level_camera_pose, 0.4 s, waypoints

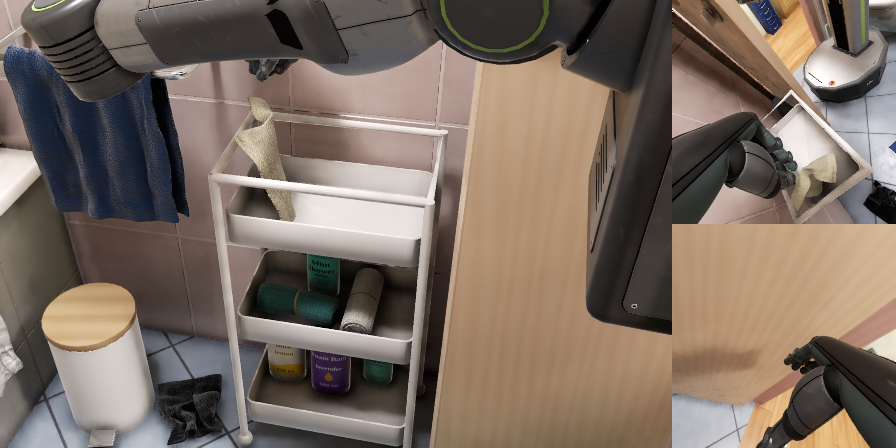R 866 575 664, 0 100 0, 28 0 96, 114, tips 18 -13 147, 25 124 148, 5 125 149, -15 125 145, -33 123 122. L -107 471 1000, -17 97 17, -94 -21 26, 0, tips 18 -44 149, 29 -58 149, 8 -62 150, -12 -51 67, -26 -49 60. Camera 1254, 0 61 80, 100 0 0
R717644416500600500528500596114t500500500i500500500m500500500r500500500l500500500 L473618500483597517406479526000t500500500i500500500m500500500r500500500l500500500

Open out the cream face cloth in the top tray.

L473614500483597519408477532000t501487496i498505498m499505498r500501500l501501501
